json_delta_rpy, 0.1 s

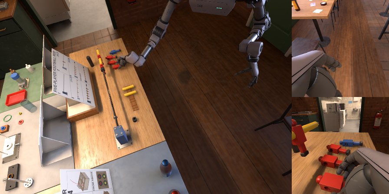R 435 -611 870, 38 -47 -79, -78 -63 0, 39, tips 15 20 124, 23 73 125, 5 73 125, -11 40 66, -27 38 60. L 301 345 915, 29 -42 -86, -35 -88 31, 96, tips 15 12 123, 26 -105 124, 5 -106 125, -16 -106 122, -40 -102 103. Base. Camera 1223 150 1873, -47 -33 -82, -42 90 -11

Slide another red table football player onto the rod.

{"right": {"grip": 0.39, "thumb": {"thumb_x": -0.1, "thumb_y": 1.4, "thumb_z": 0.0}, "index": {"index_x": -0.2, "index_y": -1.0, "index_z": 0.0}, "middle": {"middle_x": 0.0, "middle_y": -1.2, "middle_z": 0.0}}}
